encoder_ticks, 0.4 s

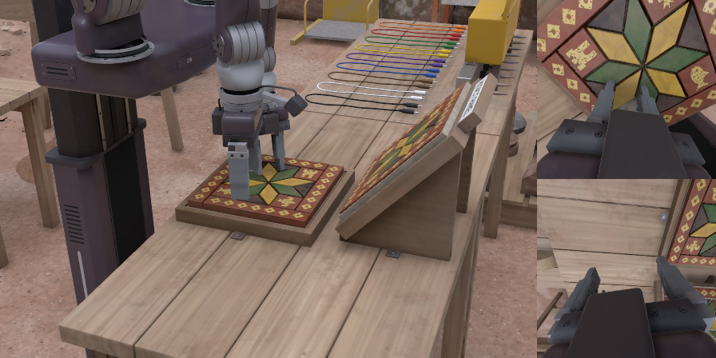R joints 13 42 -3 141 25 0 127, 323 -250 186, 0 0 -100, -26 96 0, 94. L joints -39 24 74 95 0 -24 -6, 238 43 57, 14 -12 -98, -70 -71 -2, 39. Torso joints 858. Base. Camera 767 -1190 711, -35 82 -45, 92 38 -3
2196,2529,2009,3654,2327,2047,3495,94,1600,2326,2892,3127,2049,1773,1984,39,858,0,0,2048

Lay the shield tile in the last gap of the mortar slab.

2194,2554,1962,3677,2329,2047,3495,94,1637,2284,2878,3169,2044,1792,1943,39,858,0,0,2048
